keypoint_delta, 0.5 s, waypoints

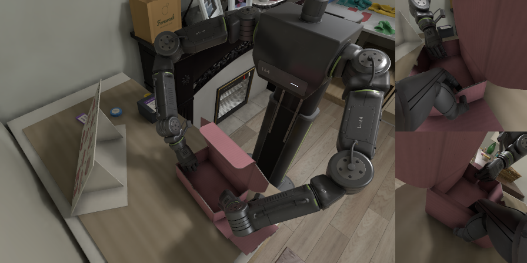R -6 795 557, 13 97 20, 57 9 -81, 6, tips 13 30 104, 17 48 104, 4 50 104, -11 49 102, -23 49 91. L 151 777 391, 46 84 28, 65 -11 -75, 0, tips 14 -28 90, 17 -40 89, 5 -38 50, -9 -36 47, -18 -35 42. Base. Camera 824, 1 73 68, 100 -2 0

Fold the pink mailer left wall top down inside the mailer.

R501514499505499500498499510t501508498i500498500m500500501r500498499l500501500 L502508499504498500498499507t502481490i503513491m500501502r500501501l500500501 B500500500
